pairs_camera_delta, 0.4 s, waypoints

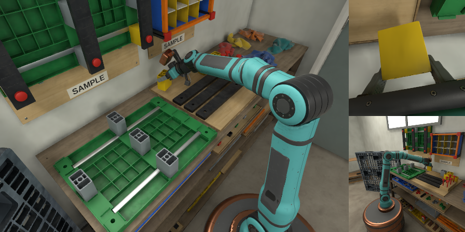R -58 -218 1179, -69 18 70, -48 62 -63, 76. Camera 788, 1 -72 -70

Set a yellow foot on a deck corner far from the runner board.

position x=-75 y=+73 z=-132 rotation rx=-0.3 ry=-12.8 rz=-12.5 grip=-7
